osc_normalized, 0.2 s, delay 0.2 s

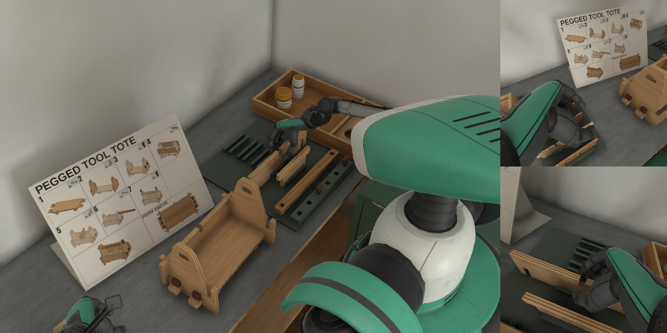R 554 -372 75, -2 42 -91, 100 3 -1, 28, tips 15 26 124, 21 68 125, 4 69 126, -12 69 122, -28 71 110. L 439 336 194, -9 -49 -86, -98 17 0, 20, tips 15 -22 124, 15 -71 125, 6 -44 74, -10 -40 66, -21 -39 60. Base. Camera -96 566 1131, 45 -55 -70, -77 -63 0

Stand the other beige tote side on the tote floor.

[0.001, -0.001, -0.004, 0.000, 0.000, 0.000, 0.42, 0.000, 0.000, 0.000, 0.000, 0.000, 0.000, 0.000, 0.000, 0.000, 0.000, 0.000, 0.000, 0.000, 0.000, 0.000, 0.000, 0.000, 0.000, 0.000, 0.000, 0.000, 0.59, 0.000, 0.000, 0.000, 0.000, 0.000, 0.000, 0.000, 0.000, 0.000, 0.000, 0.000, 0.000, 0.000, 0.000, 0.000, 0.000, 0.000, 0.000]
